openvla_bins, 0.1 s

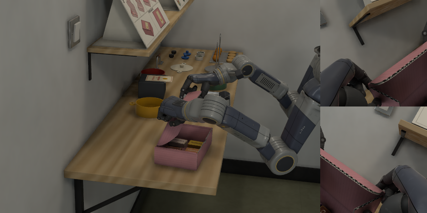R 91 -14 1831, -50 86 5, -85 -48 -20, 10, tips 16 28 124, 16 64 124, 7 43 70, -10 40 63, -21 39 57. L 30 46 1670, -24 59 77, 66 68 -31, 0, tips 15 -38 121, 16 -58 122, 7 -44 71, -10 -40 63, -21 -39 57. Base. Camera 799, 2 -93 -36

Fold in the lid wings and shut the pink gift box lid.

133 136 130 128 128 128 0 128 128 128 128 128 128 128 128 127 128 128 127 128 128 127 132 136 129 128 128 128 0 128 133 130 127 124 130 128 128 127 128 128 128 128 128 128 128 128 128
